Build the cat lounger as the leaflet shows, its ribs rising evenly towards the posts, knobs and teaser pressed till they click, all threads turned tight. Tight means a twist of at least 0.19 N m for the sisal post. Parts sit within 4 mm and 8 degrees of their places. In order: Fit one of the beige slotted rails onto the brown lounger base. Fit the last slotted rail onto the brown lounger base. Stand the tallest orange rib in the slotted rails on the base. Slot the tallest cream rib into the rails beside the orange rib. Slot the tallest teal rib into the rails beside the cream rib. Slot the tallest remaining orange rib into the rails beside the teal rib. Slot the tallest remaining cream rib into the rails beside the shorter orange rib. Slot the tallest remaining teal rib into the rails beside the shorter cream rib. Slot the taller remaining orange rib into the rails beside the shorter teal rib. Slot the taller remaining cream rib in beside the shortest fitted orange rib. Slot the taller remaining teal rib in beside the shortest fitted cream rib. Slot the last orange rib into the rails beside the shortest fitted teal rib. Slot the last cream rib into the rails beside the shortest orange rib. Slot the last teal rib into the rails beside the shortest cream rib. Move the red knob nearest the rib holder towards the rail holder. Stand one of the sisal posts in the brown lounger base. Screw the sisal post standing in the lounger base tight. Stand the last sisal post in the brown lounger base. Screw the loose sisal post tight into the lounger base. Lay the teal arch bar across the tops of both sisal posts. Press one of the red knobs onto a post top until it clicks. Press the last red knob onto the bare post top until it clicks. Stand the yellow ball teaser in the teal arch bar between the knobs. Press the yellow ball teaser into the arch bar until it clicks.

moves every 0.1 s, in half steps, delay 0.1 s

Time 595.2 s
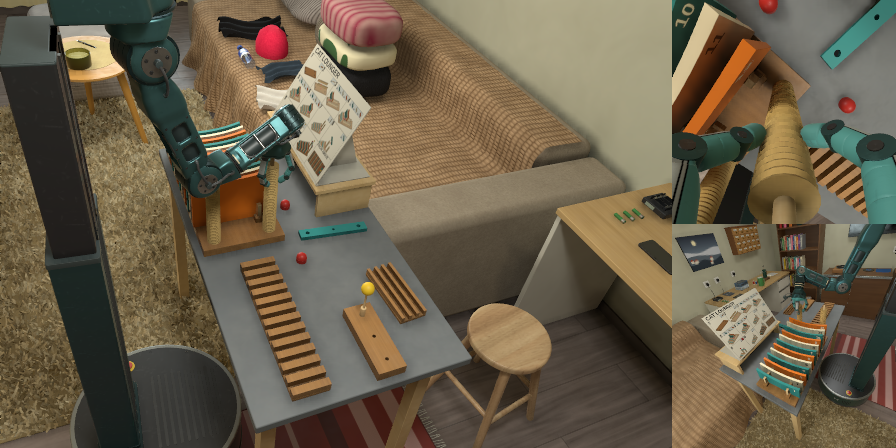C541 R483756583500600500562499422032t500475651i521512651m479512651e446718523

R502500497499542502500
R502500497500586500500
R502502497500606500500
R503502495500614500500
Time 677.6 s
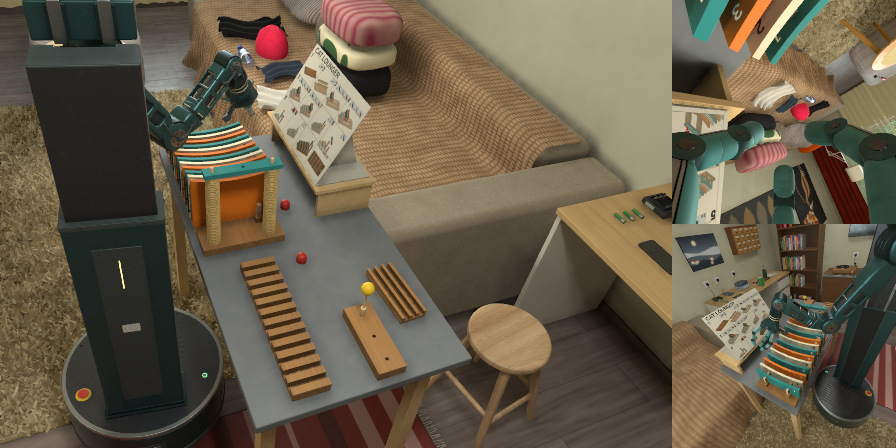C541 R454752678494567574441438551039t500472652i524514652m476514652e411736599

R597492453470482487500
R592492443469482489500
R588492433469482489500
R579496425471480490500
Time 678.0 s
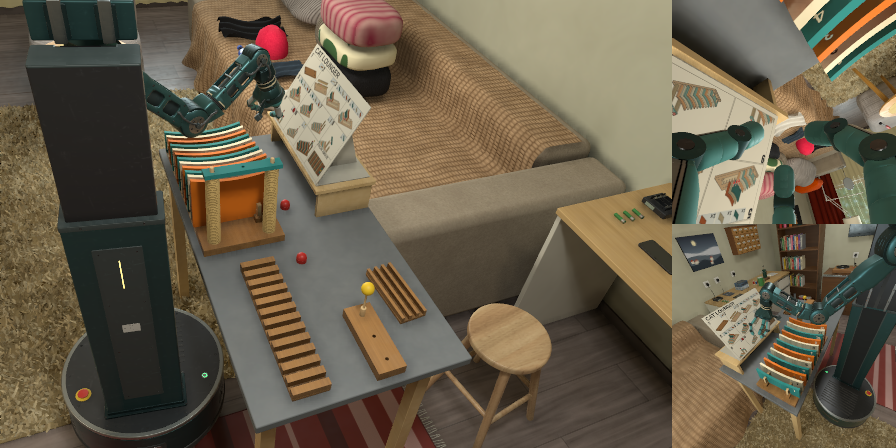C541 R475750668492581557429455554039t500472652i524514652m476514652e424726604

R568502419470478492500
R558508413472476493500
R550514411473476491500
R541524410474474489500
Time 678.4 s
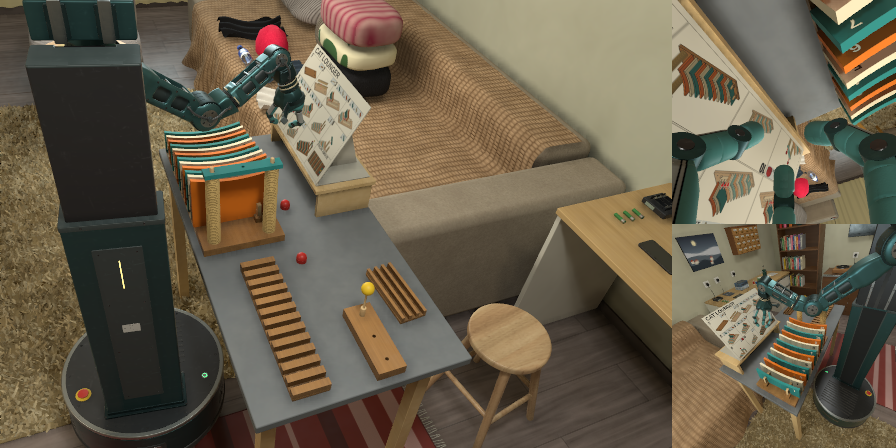C541 R489751651489592538419470550039t500472652i524514652m476514652e433720602

R532534410474474489500
R523548414474474489500
R514560420474474489500
R506576431476474490500
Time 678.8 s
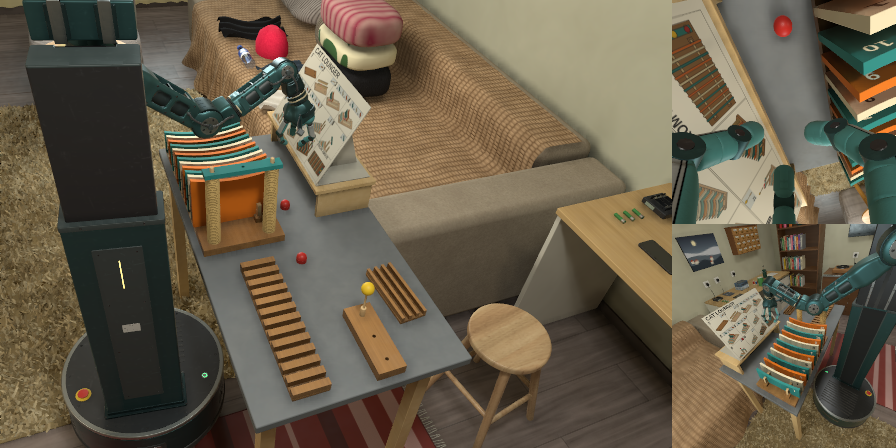C541 R496757633490598518409484538039t500472652i524514652m476514652e434723596

R498590443478474490500
R491602460482476492500
R486606476485478494500
R487604490490482497500
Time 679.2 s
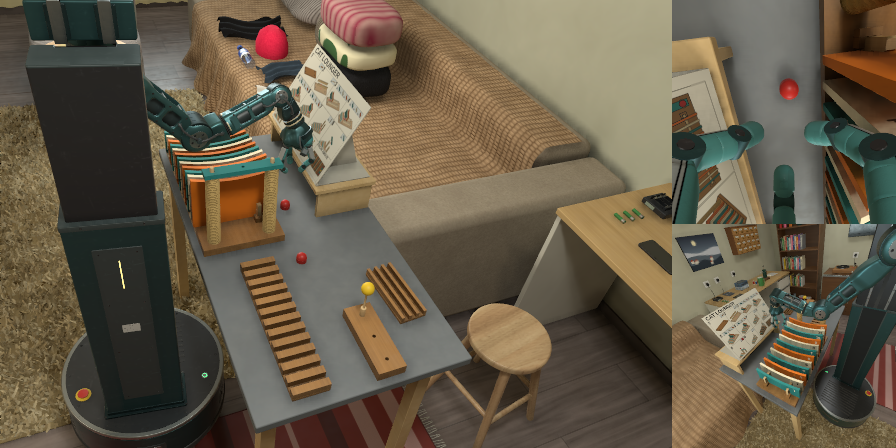C541 R497775620495600500403495522039t500472652i524514652m476514652e427731591

R489598498495488497500
R493576500497494498500
R496552500
R500528500
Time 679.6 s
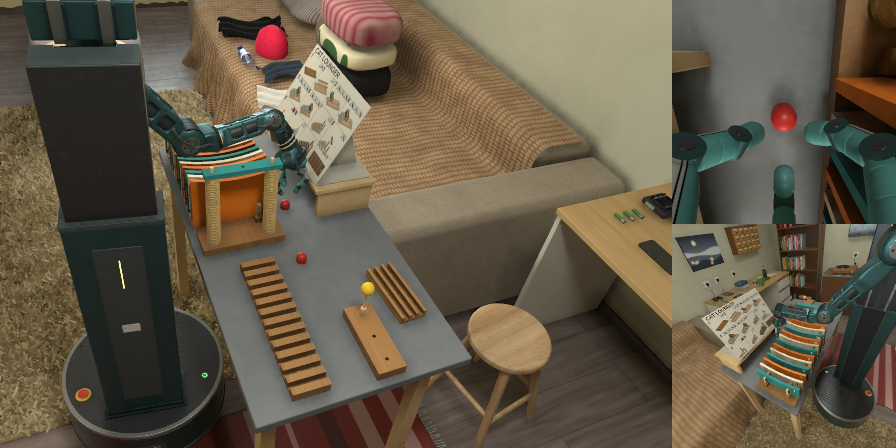C541 R494794619497600494401498513039t500473652i524514652m476514652e423735589

hold
hold
Rt500499500
hold
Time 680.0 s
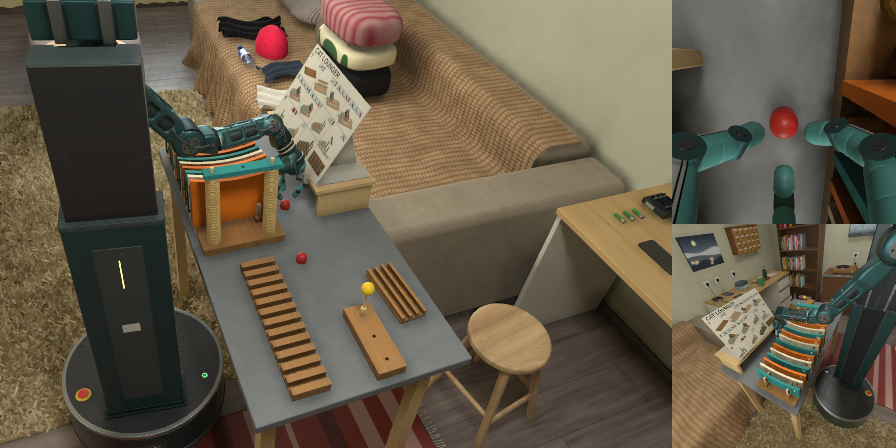C541 R494797619497600494401498512039t500473652i524514652m476514652e422735589

hold
R502500497
R501498494
hold
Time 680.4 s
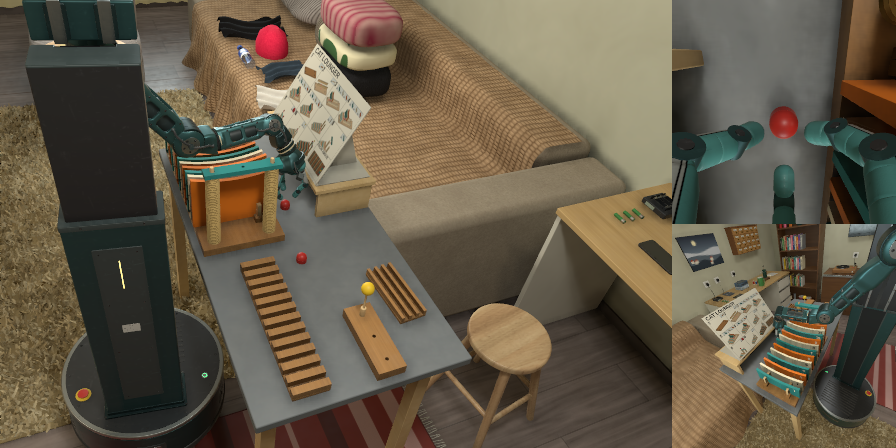C541 R494797619497600494401498512039t500472652i524514652m476514652e422735589

Rt500499500
hold
hold
R498516499500498500500
R498530499
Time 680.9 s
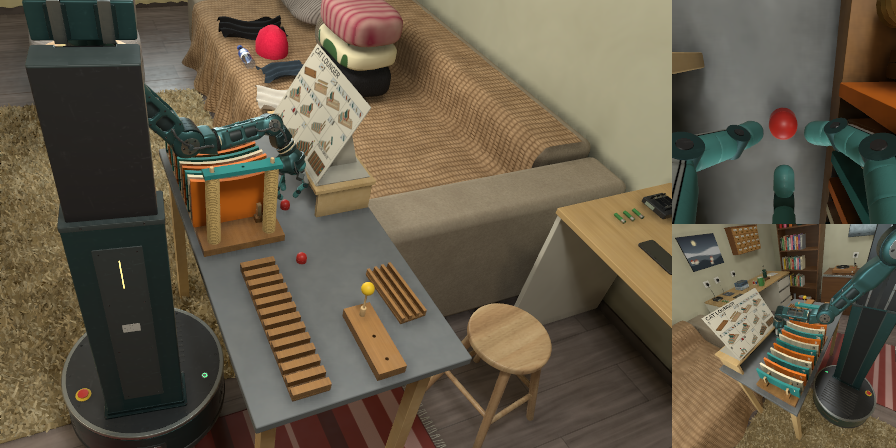C541 R494797619497600494401498512040t500472652i524514652m476514652e422735589

R497540498t500501500
R499538497
R499536497503500499500
R501528498
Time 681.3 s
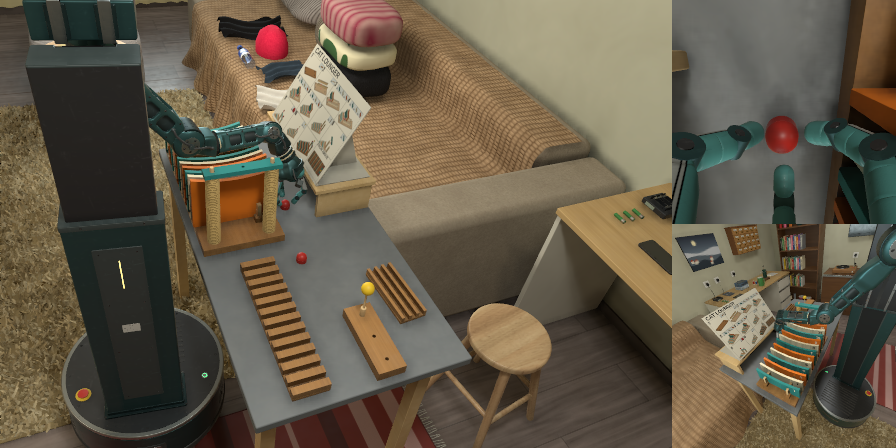C541 R493804618497600494401498511039t500472652i524514652m476514652e423735589

R500518500
hold
hold
Rt500502500i498499500m502499500
Rt500504500i496498500m504498500
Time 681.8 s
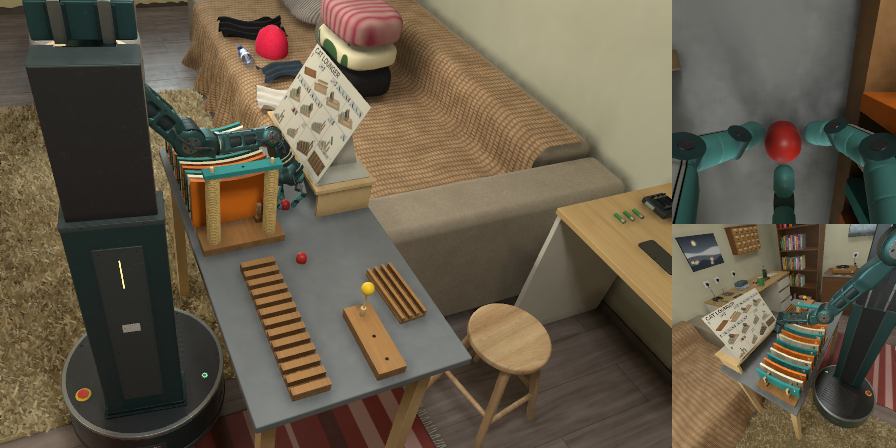C541 R494807619497600495401498511039t500473652i524514652m476514652e423734589

Rt500504500
Rt500504500i496498500m504498500
Rt500504500i496498500m504498500
Rt500504500i496498500m504498500
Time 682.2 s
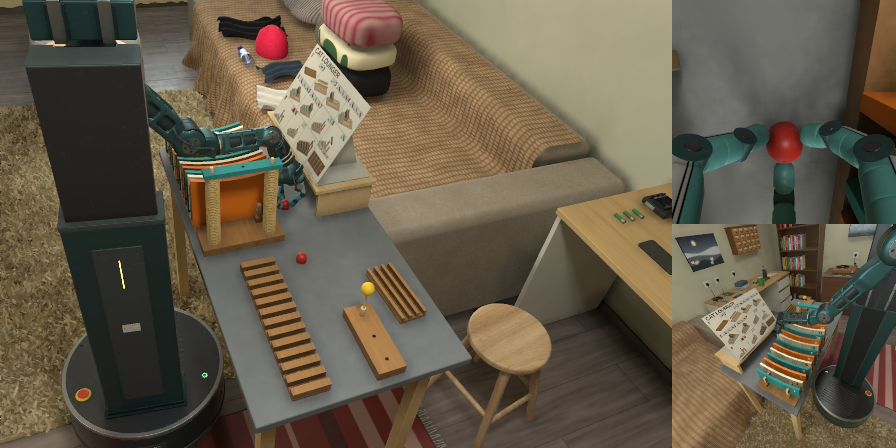C541 R493807619497600495401498511029t500477652i520512652m480511652e423734589

Rt500499500i500500499m501499500
Rt500504498i494496497m505497497
Rt500510496i487493494m512493494
Rt500510496i488493495m511494495
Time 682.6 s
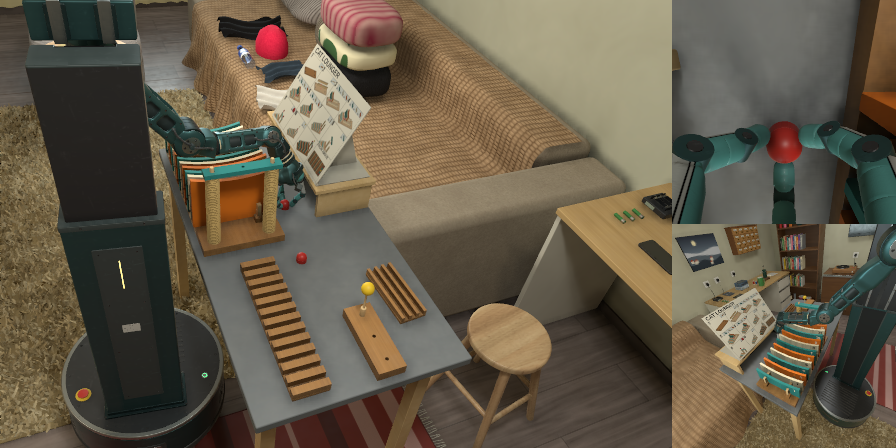C541 R493807619497600495401498511026t500478652i519511652m482510652e423734589

hold
R501502498
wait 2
R501488498
R501472498
R501458498
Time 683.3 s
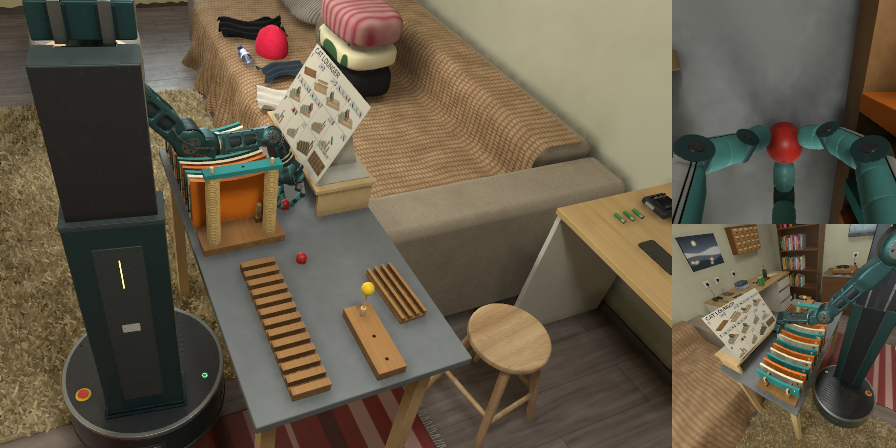C541 R494806619497600495401498511025t500479652i519511652m482510652e423735589

R499450497
R499432497
R503418499
R509406501t500510496i488492494m511493494
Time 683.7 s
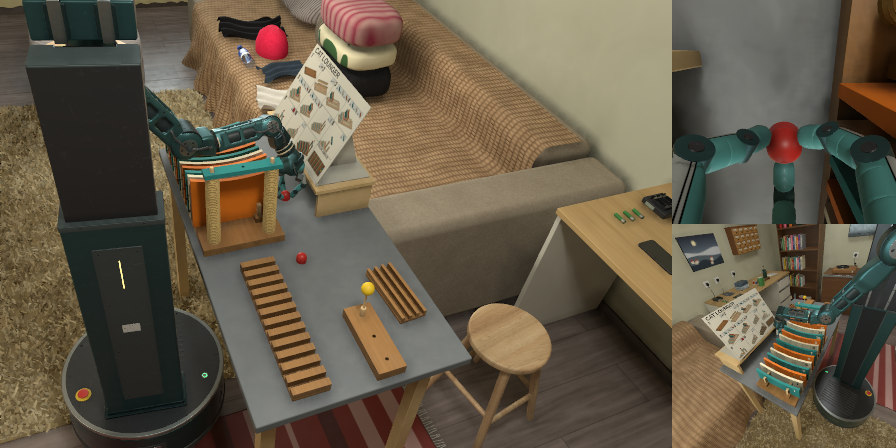C541 R493795618498600495401498512025t500479652i519511652m482510652e421736588

R513400501498500499500t500511495i486491493m513492493
R518398506500502500500t500513494i485491492m515491492
R517404507i485491492m514491492
R505412503502500501500i485491492
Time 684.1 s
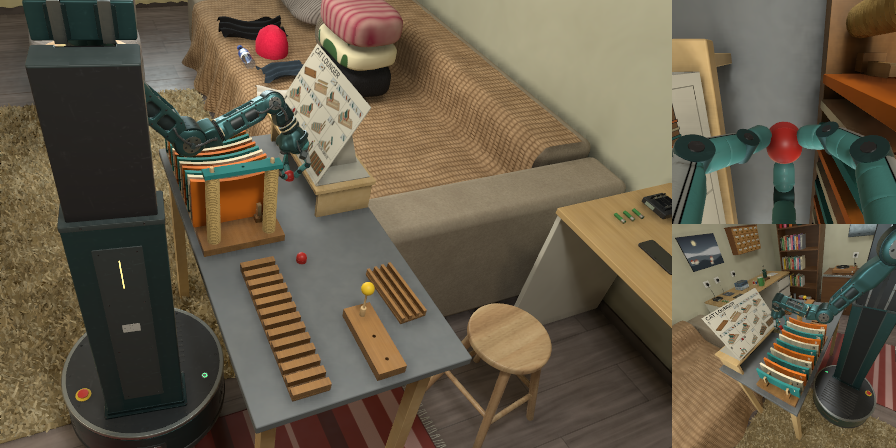C541 R496774619499600495401499512025t500479652i518511652m483510652e424733590

R490424494502498504500t500508496i490493495m509494495
R482444492t500509496i489493495m510494495
R484462491t500510496i487492494m512493494
R490484494t500509496i489493495m510494495
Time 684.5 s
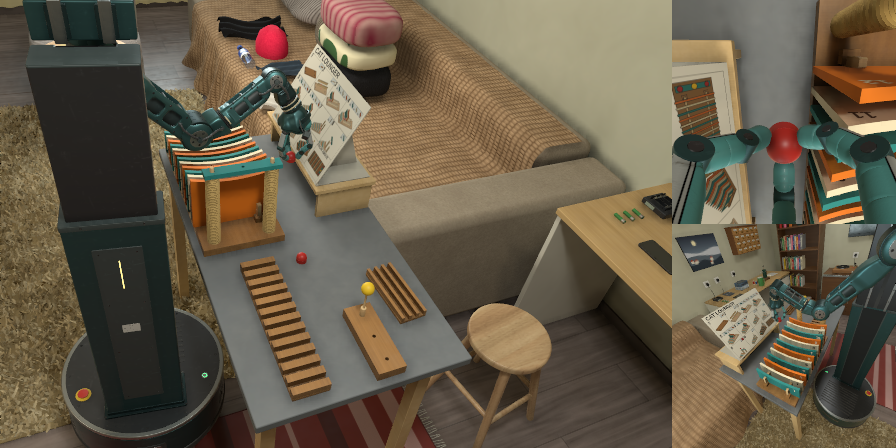C541 R495758619497600497401498511025t500479652i518511652m482510652e428730592

R498496496i490493495
Ri490493495
R501502498t500509497i490493495m509494496
hold
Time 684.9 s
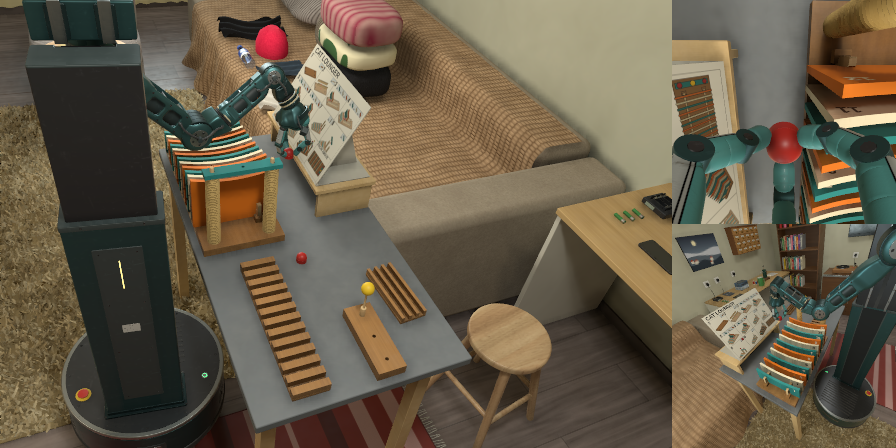C541 R494756619497600496401497511025t500479652i519511652m482510652e428730592

hold
hold
R499502497
hold
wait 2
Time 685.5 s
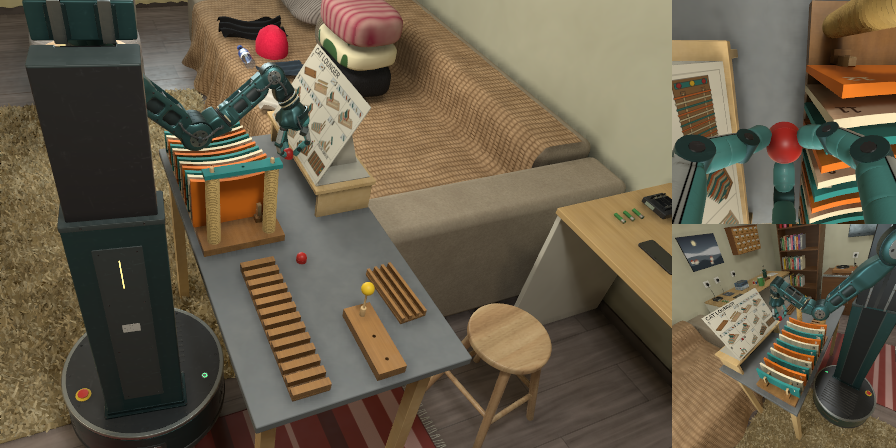C541 R493756619497600496401497511025t500479652i519511652m482510652e428730592

R499498497
R499488497e502484504
R501472498e502468504
R501458498t500509496i490493495m509493495e502454504
R499450497i490493495m509493495e504450505
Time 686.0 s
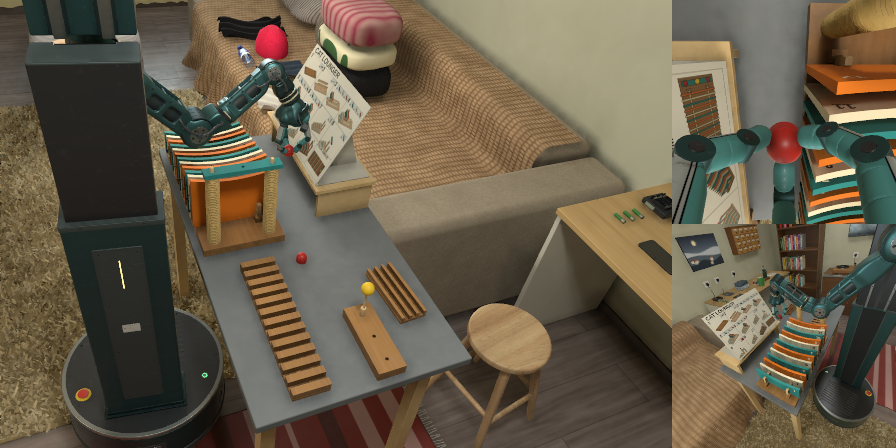C541 R494752619497600496401497511025t500479652i519511652m482510652e428727592

R499448497i490493495m509493495e504450505
R501452498i490493495m509494495e504452505
R501458498i490493495m509494495e504454505
R501462498i490493495m509494496e502456504
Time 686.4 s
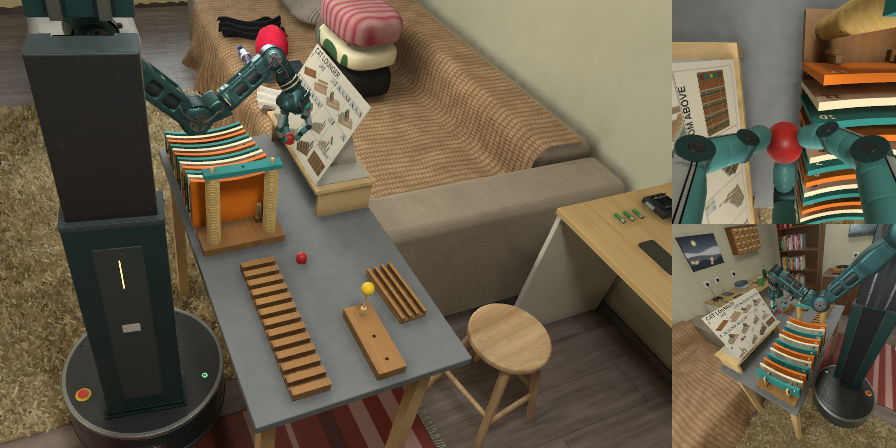C541 R493741618497600496401497511025t500479652i519511652m482510652e429718592

R501462498i490493495m509494496e502456504
R501462498i490493495m509493496e501456503
R499460497i490493495m509493495e501454503
R499460497i490493495m509493495e501454503
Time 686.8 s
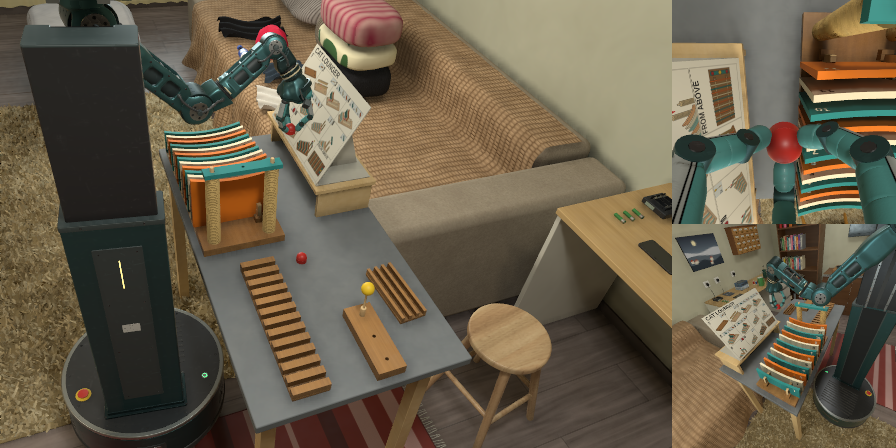C541 R494733619497600496401497511025t500479652i519511652m482510652e429709592

R499464497i490493495m509493495e501456503
R501476498i490493495m509493496e497462501
R501490498i490493495m509493496
Ri490493495m509493496
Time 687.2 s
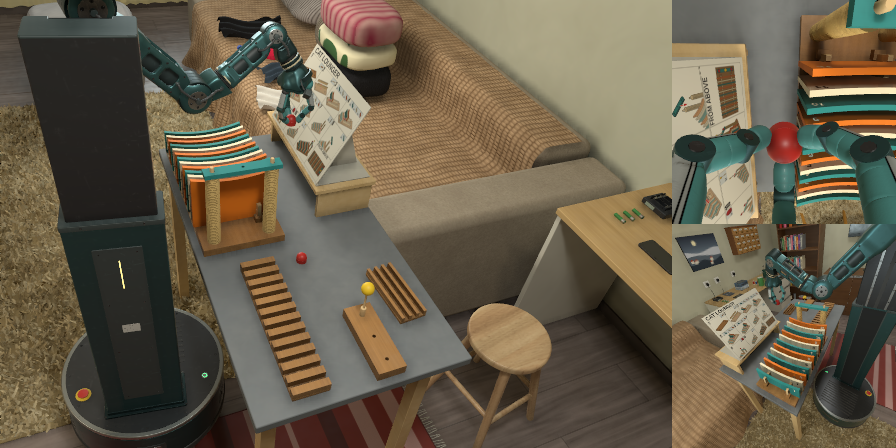C541 R494726619497600496401497511025t500479652i519511652m482510652e428701592

Ri490493495m509493495
Ri491493495m509493495
Ri491493495m509493495
R499500495i490493495m509493495
R494498483500502500500i490492495m509493495
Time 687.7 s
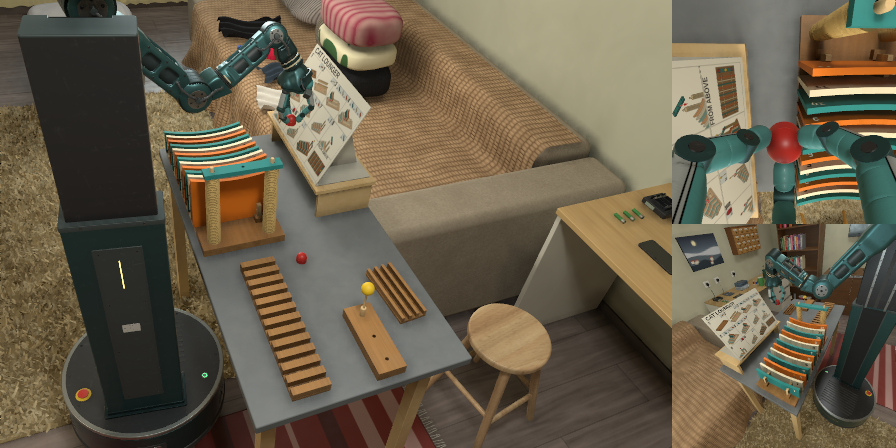C541 R494726619497600496401497511025t500479652i519511652m482510652e428700592

R489498463500504500500i490492496m509493496
R483496439500508500500i491492496m509493496
R477496417499510502500i490492495m509493495
R472502402499514502500i490492495m509493495
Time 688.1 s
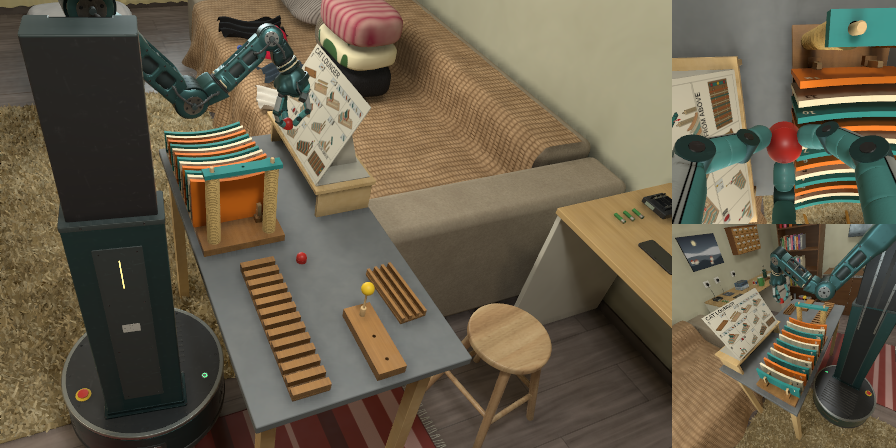C541 R491725610497600496401497515025t500479652i519511652m482510652e427703588

R472510398499516502500t500510495i489491494m511492494
R474520401500514500500t500512495i487490493m512491494
R477526412500512500500t500513494i485489492m514491492
R485526435500508500500t500511495i488491493m511492494
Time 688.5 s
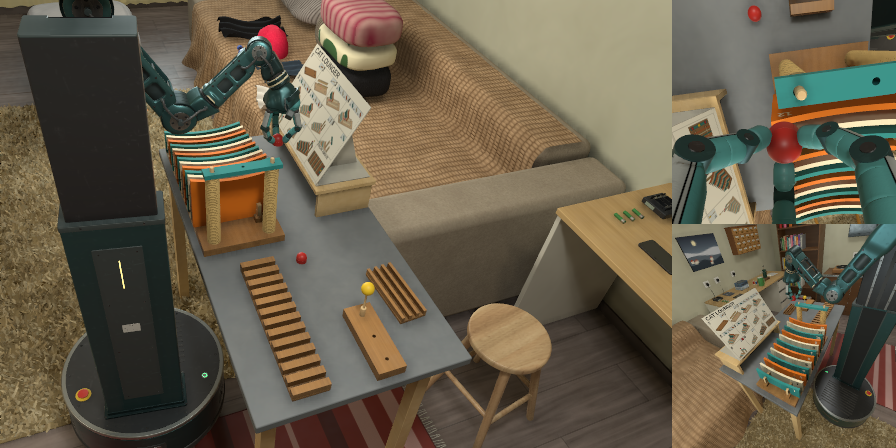C541 R485727590496600497403497525025t500479652i518511652m482510652e421709579

R491522460500506500500t500509496i491492495m509493495
R495514481i491492495m509493495
Ri491492495m509493495
R501502498497500501500i491492495m509493495
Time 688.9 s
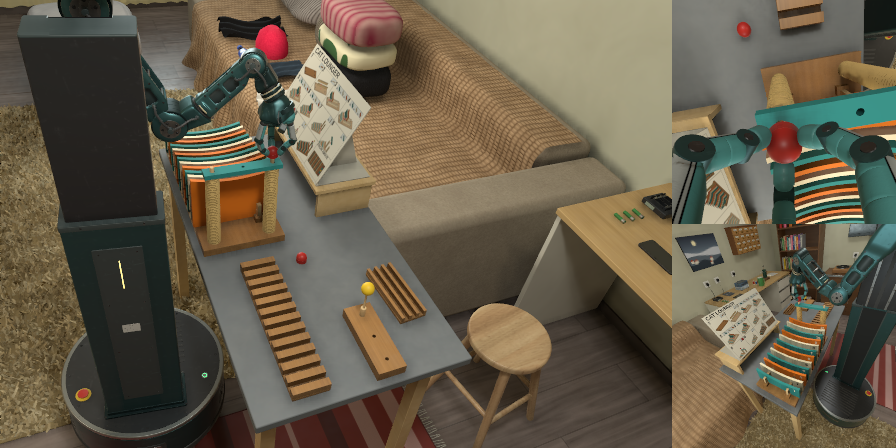C541 R483731583496600498404497529025t500479652i519511652m482510652e417712574

Ri491492495m509493495
Ri491492495m509493495
R501502498i491492495m509493495
R503506499502500501500i491492495m509493495
R504510498503500502500i491492495m509493495
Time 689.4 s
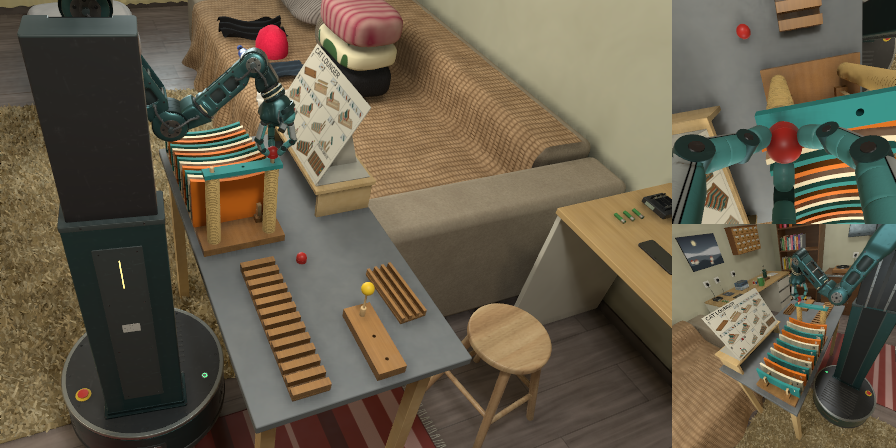C541 R483731583496600496404497529025t500479652i519511652m482510652e417712574

R502514497i491492495m509493495
R501514498i491492495m509493495
R499516497i491492495m509493495
R499516497i491492495m509493496
